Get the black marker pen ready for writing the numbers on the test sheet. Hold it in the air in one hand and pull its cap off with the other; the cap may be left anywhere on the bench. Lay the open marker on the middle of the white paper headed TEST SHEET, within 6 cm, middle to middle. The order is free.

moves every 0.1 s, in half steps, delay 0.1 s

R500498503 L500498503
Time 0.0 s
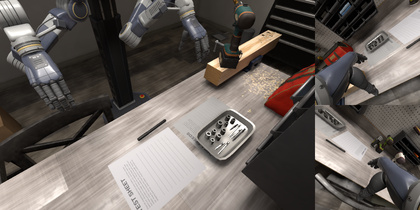C549 R425590340500600500562500422096t515488623i521606624m504606625r487607622l472604602e364592393 L535591403500600500438500578096t515512623i521394624m504394625r487393622l472396602e467590445

Rm500498500
Ri498500500m500481499r500489501l500498501
Ri496500500m500456485r500458494l502476507
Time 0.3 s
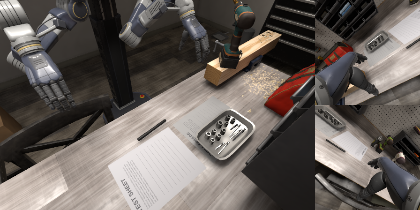C549 R425590340500600500562500422096t515488623i521606624m504605625r487606622l472604602e364592393 L535591403500600500438500578096t515512623i521394624m504394625r487393622l472396602e467590445

Ri495500500m502444462r502436467l506446496
Rm502458456r503448447l507438468
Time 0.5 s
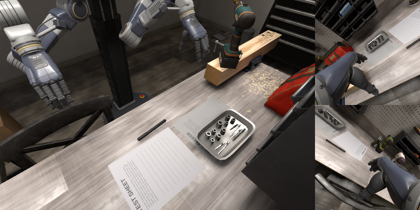C549 R425590340500600500562500422081t515488623i517606624m504562610r488564614l474578609e364592393 L535591403500600500438500578096t515512623i521394624m504394625r487393622l472396602e467590445

Ri498500500m502481468r502475456l504462454
Rl502488462
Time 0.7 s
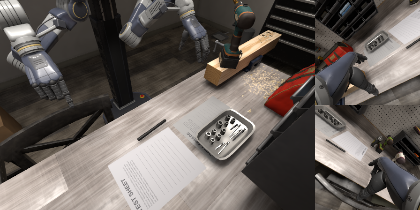C549 R425590340500600500562500422072t515488623i516604624m506545586r490540581l478542587e364592393 L535591403500600500438500578096t515512623i521394624m504394625r487393622l472396602e467590445

Rm500499494l500500484
Rm500500495r500501495l501500495
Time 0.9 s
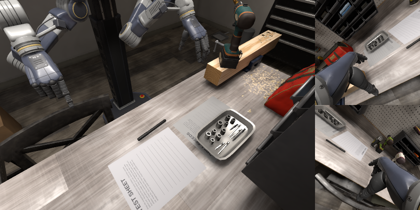C549 R425590340500600500562500422072t515488623i516605624m506543578r490539571l479539562e364592393 L535591403500600500438500578096t515512623i521394624m504394625r487393622l472396602e467590445

Lm500502500
Li498500500m500519499r500511501l500502501
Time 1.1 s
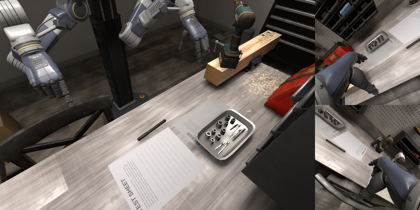C549 R425590340500600500562500422072t515488623i516605624m506543575r490539568l479539561e364592393 L535591403500600500438500578096t515512623i521394624m504394625r487393622l472396602e467590445

Rl500500499 Li496500500m500544485r500542494l502524507
Li495500500m501556462r502564467l506554496
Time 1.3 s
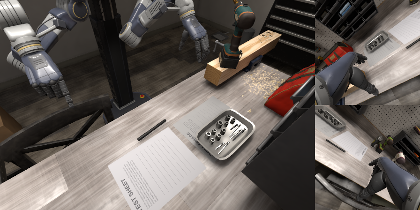C549 R425590340500600500562500422072t515488623i516605624m506543574r490540567l479539560e364592393 L535591403500600500438500578096t515512623i520394624m504405625r487400622l472397603e467590445

Lm502542456r503552448l507562468
Li498500500m502519468r502524453l504538454
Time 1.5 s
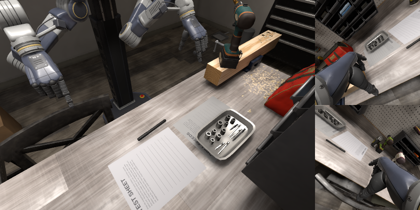C549 R425590340500600500562500422072t515488623i516605624m506543574r490540566l479539560e364592393 L535591403500600500438500578073t515512623i516395624m505452592r489457592l477449598e467590445

Lm501504487l502512463
L500500503m501501494l500499483
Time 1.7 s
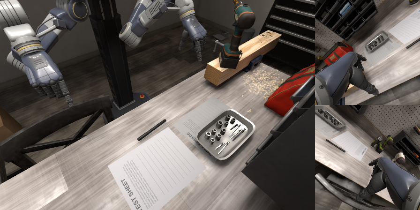C549 R425590340500600500562500422072t515488623i516605624m506543574r490540566l479539560e364592393 L535591403500600500438500578071t515512623i516396624m506456580r490460571l478462570e467590445

Lm500500495r500500498
R500492503 L500494503r500500498
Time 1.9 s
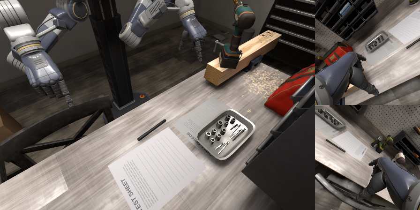C549 R425590340500600500562500422072t515488623i516605624m506543574r490540566l479539560e364592393 L535591403500600500438500578072t515512623i516395624m506457577r490460567l478461561e467590445

R500478503e501482498 L500480503r500500499l501500499e500482500
R500462503e500464500 L500464503e500464500
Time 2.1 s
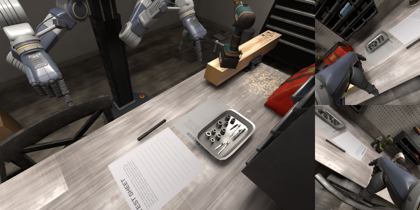C549 R425589340500600500562500422072t515488623i516605624m506543574r490540566l479539560e364592393 L535590403500600500438500578072t515512623i516395624m506456574r490460566l478461560e467589444

R501454506e500456500 L499454504e500456500
R501454506e501458498 L501454506e501456498
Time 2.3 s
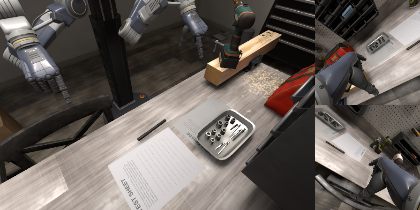C549 R425583340500600500562500422072t515488623i516605624m506543574r490540566l479539560e364585393 L535584403500600500438500578072t515512623i516395624m506456574r490460566l479461560e467583444

R500462503e502462501 L502462504e500462500
R502476501e500474503 L500478503e499474504
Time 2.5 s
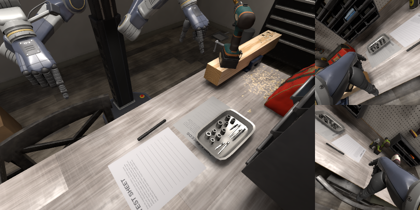C549 R425578340500600500562500422072t515488623i516605624m506543574r490540566l479539560e364581393 L535579403500600500438500578072t515512623i516394624m506456574r490460566l479461560e467578444

hold
L500498503
